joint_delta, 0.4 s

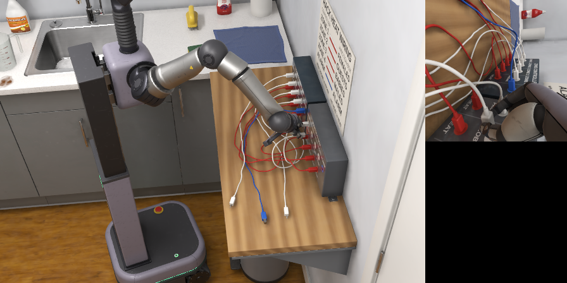R joints 136 24 -35 88 -106 60 5, 523 -393 109, 55 -16 -82, 29 96 0, 3, tips 13 28 104, 13 50 105, 6 37 53, -9 36 47. Torso joints 846. Base. Camera -174 -1566 1328, 23 70 -68, 93 -35 -5

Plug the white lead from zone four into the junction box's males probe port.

R489501502479495508519497t501507498i501493498m500500500r500500500 B500500500
